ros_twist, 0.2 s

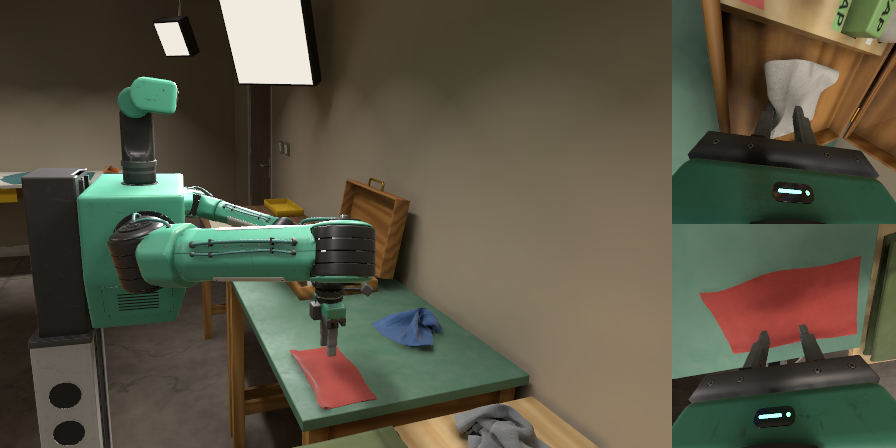R 470 -153 77, 0 0 -100, 3 -100 0, 44. L 577 438 42, 52 4 -85, 85 6 52, 28. Base. Camera 150 -1209 648, 29 93 -24, 96 -29 3

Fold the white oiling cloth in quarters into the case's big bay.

right_twist: {linear: {x: 0.000, y: 0.000, z: 0.000}, angular: {x: 0.00, y: 0.00, z: 0.00}}
right_gripper: {position: 0.044}
left_twist: {linear: {x: -0.048, y: -0.002, z: 0.037}, angular: {x: 0.02, y: 0.00, z: 0.00}}
left_gripper: {position: 0.031}
cmd_vel: {linear: {x: 0.000, y: 0.000}, angular: {z: 0.00}}
